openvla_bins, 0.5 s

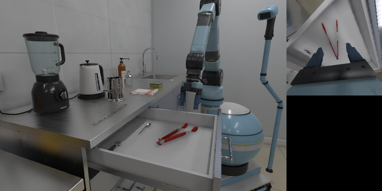R 236 51 882, -12 99 11, 65 16 -75, 75. Camera 407, -2 -97 -23

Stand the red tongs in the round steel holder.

107 164 120 128 128 128 194
